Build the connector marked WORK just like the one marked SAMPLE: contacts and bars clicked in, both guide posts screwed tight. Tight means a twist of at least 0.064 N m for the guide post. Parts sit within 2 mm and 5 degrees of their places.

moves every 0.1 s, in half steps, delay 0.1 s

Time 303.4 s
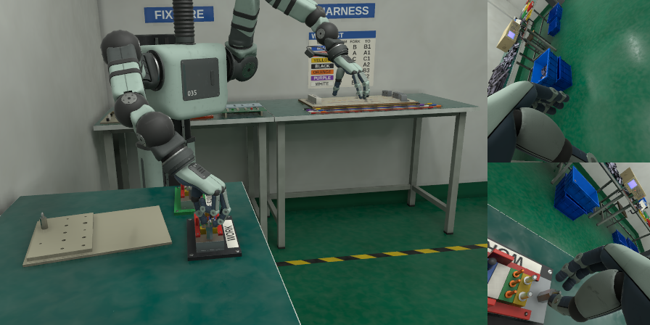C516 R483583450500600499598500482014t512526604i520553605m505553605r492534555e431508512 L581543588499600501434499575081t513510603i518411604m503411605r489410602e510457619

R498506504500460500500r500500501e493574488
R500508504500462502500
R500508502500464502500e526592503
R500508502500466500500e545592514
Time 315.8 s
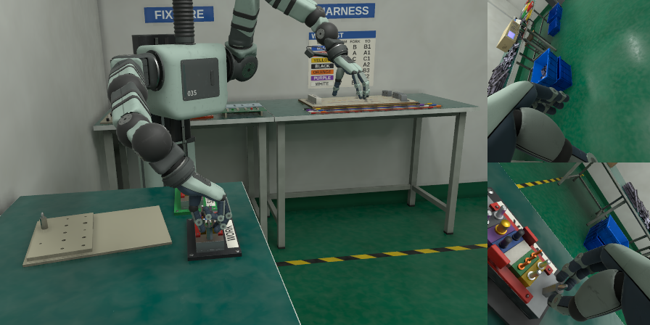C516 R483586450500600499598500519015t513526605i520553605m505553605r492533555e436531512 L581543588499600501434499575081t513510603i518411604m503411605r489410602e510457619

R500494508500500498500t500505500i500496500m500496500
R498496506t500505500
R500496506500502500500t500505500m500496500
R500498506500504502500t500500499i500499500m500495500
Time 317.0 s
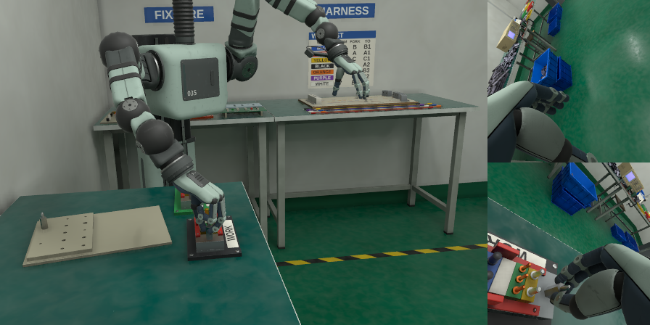C516 R483586450500600500590500457005t512530604i520549604m505546605r492533554e432504513 L581542588499600501434499575081t513510603i518411604m503411605r489410602e510457619

R502496506500616502500i499495498m499492496r500500498
R504498506500618502500t503514495r500500498
R504498504500618502500r500500498
R504496504498618502500
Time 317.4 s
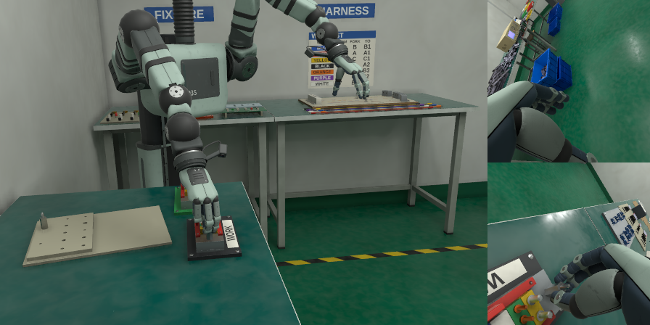C516 R483586450500600500527500404004t512531604i520549605m505546605r492533551e442493520 L581543588499600501434499575081t513510603i518411604m503411605r489410602e510457619

R504496502498618502500r500500498
R504496502498584500500i498494498m500495497r500501498
R504496504498538498500t502513496i499495499m500497499
R504494502t501505499i500498500m500499500r500500501
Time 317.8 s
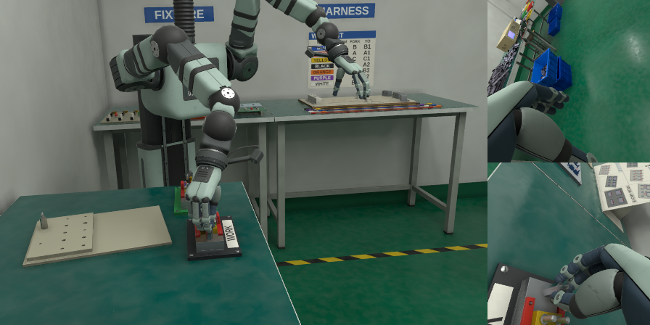C516 R482586451500600499460499408003t512530604i520549605m505543604r492534549e459502525 L581543588499600501434499575081t513510603i518411604m503411605r489410602e510457619

R504492502500496500500t501500500i501500500m500501500
R504486500502458500500t500499500i500501500
R504478500502414500500i500501499m500501499
R504476504502386498500t500500499i500502499
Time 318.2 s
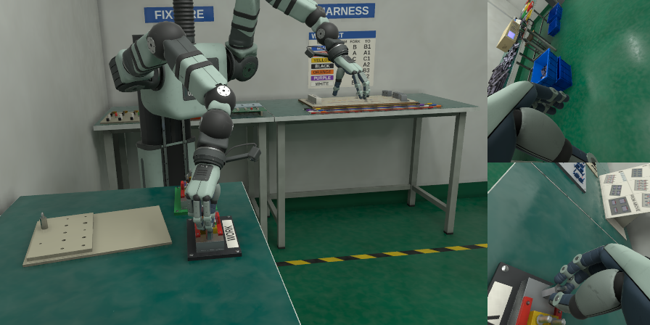C516 R483584450500600499479499402007t512527605i520549605m505545604r492534550e457499524 L581543588499600501434499575081t513510603i518411604m503411605r489410602e510457619

R500484506502380498500t500498500i500503500m500503500
R500492504500380498500m500507501r500500503
R502498502500380500500r500500504
R502504502500380500500m500505501r500500504
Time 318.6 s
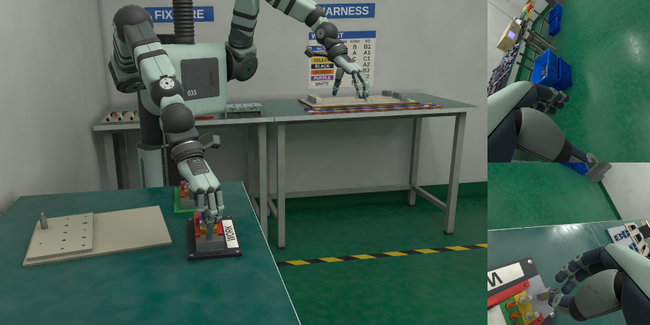C516 R483581450500600499568499427012t512526605i520552605m505550604r492534552e436492518 L581542588499600500434499575081t513510603i518411604m503411605r489410602e511457619

R500510502500380500500
R496512504500404500500r500500502
R494512504500438500500e481586479
R498508504500458500500e489570489
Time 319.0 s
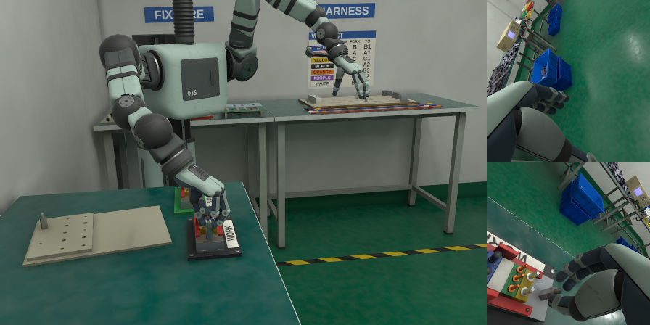C516 R483584450500600499599500485014t512526605i520552605m505552605r492534555e431509512 L581543588499600501434499575081t513510603i518411604m503411605r489410602e511457619

R500504504500464500500e500570492
R500506504500464500500
R500506502498464500500e528588505
R500508504500470500500
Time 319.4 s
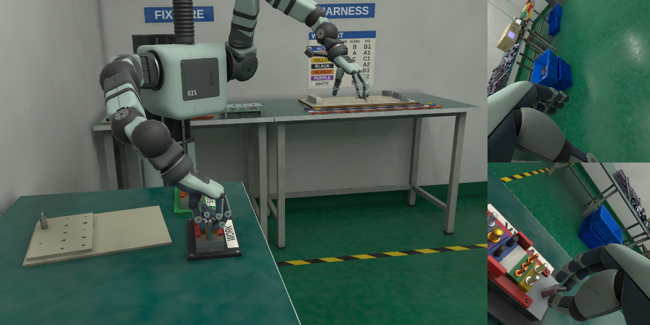C516 R483585450500600498600500509014t512526605i520552605m505552605r492534556e431520511 L581542588499600500434499575081t513510603i518411604m503411605r489410602e510457619

R500502508502484500500
Rt500503500i500499501m500498501e510508505
Rt500506500i500497501m500496501
R498496506498502500500i500496500m500495500
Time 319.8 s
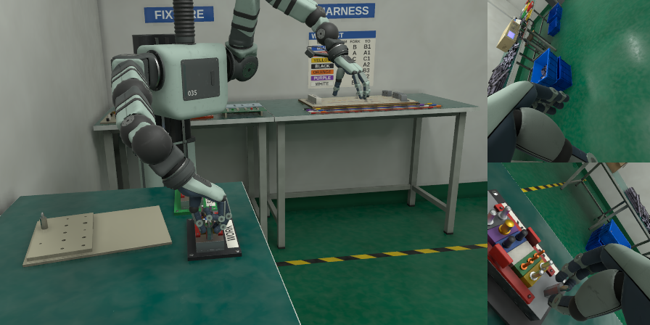C516 R483586450500600499598500519013t512527605i520552605m505552606r492534556e436531512 L581543588499600501434499575081t513510603i518411604m503411605r489410602e510457619

Rt501502500i500494500m500494500
R500496506500508500500t501500499i500494499m500494499
R502496506500524500500i499499499m500496499
R500498506500540500500t501510498i499498499m500499499r500500499e470426492
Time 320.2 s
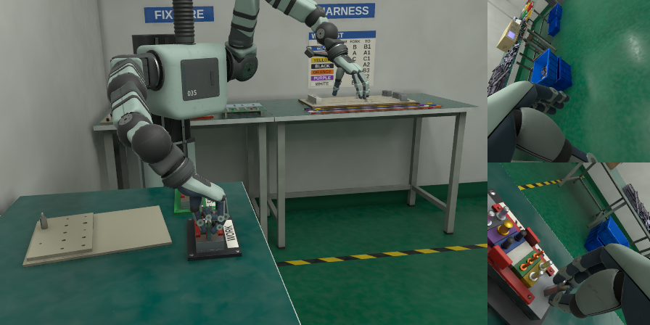C516 R483586450500600499599500515007t512527605i521548606m505546606r492534556e434527511 L581543588499600501434499575081t513510603i518411604m503411605r489410602e510457619

R498496506500548500500t502517496i498497499m500498498r500500498
R498496506500550500500t502520493i499494498m500495497r500500497e504432506
R504498506500560500500t502514495m500495497e521430515
R506498506500584498500t503514495i499492497m500493496r500500498
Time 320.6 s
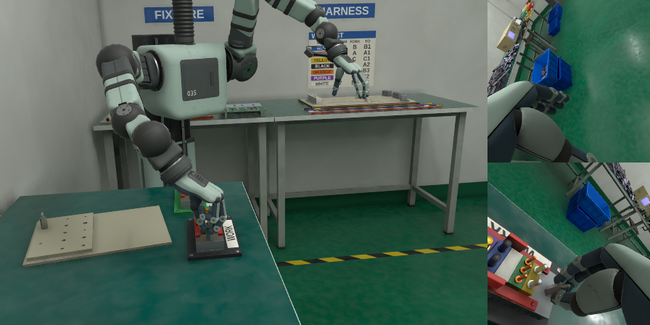C516 R483586450500600499598500480004t511531605i520549606m505547606r492534553e430511511 L581542588500600501434499575081t513510603i518411604m503411605r489410602e510457619

R504496506500606498500t504516494i498492497r500500498
R502496506500616500500t504518494m499493497r500500498
R504498506500618502500r500500498
R504498504500618502500t505517494m499492496r500500498
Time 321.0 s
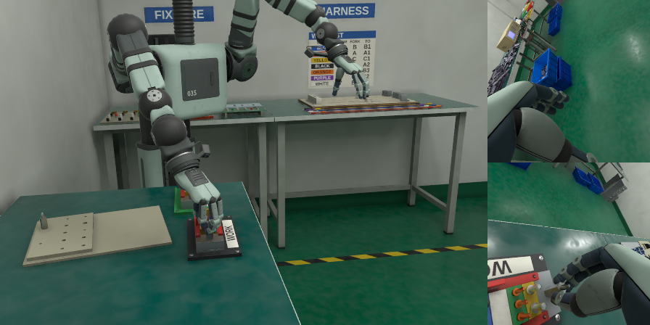C516 R483586450501600500556499417004t511531604i520548605m505547605r492534551e436495517 L581542588499600501434499575081t513510603i518411604m503411605r489410602e510457619

R504496504500620502500
R504496502498620502500r500501498
R504496502498602500500i498491497m500497499
R504496502498560500500
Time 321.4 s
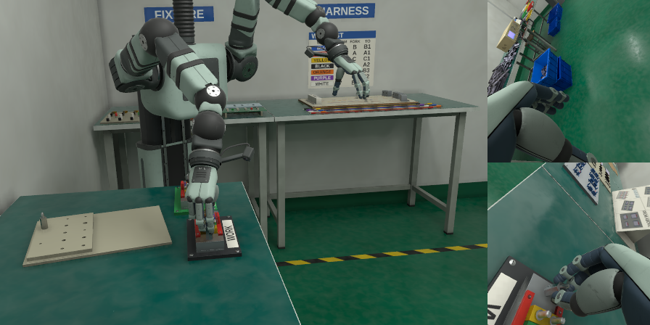C516 R483586451500600499469499405002t511531605i520548605m504542603r492534548e457500524 L581543588499600500434499575081t513510603i518411604m503411605r489410602e510457619

hold
Rm500499499r500501499
hold
Rt503510497i499495498m500499500
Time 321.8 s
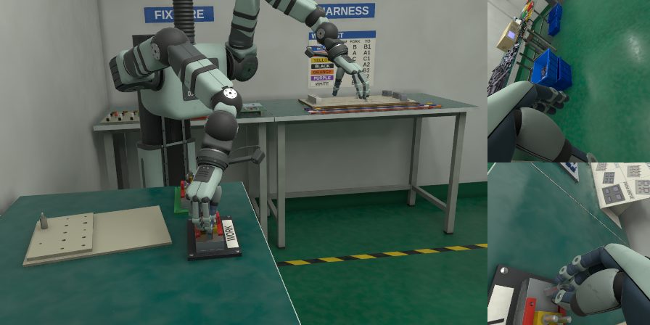C516 R483586451500600499460499408002t511531605i521548606m504543604r492535548e459503524 L581542588499600500434499575081t513510603i518411604m503411605r489410602e510457619

R502494502500502500500t501502500i500499500m500499500r500499501
R502488500500484500500t500499500i500501500m500501500r500499501
R502482500502438500500
R502476500502398498500t500500499i500501500m500502500
